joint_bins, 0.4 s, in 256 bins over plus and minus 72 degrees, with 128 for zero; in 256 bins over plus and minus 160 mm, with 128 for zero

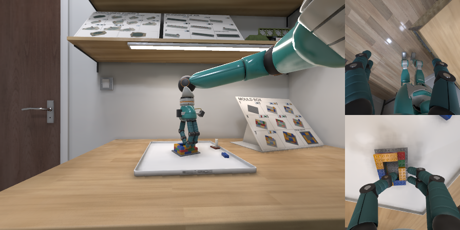R joints 81 105 -60 107 102 -81 -135, 440 -442 52, -2 1 -100, -94 34 2, 21, tips 0 -20 146, 12 18 147, -12 18 147. L joints 138 69 -85 103 -63 95 -26, 470 156 219, 0 0 -100, 0 -100 0, 126, tips 0 75 145, 12 -74 147, -12 -74 147. Torso joints 385. Base. Head -46 0. Camera 158 -65 162, 70 -72 0, -72 -70 0

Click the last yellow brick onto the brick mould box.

130 123 129 119 133 119 134 43 128 128 128 128 128 128 128 128 128 128 128 128 128 128 128 128 255 128 128 128 128 128 128 128 128 128 128 128 128 128 128 128
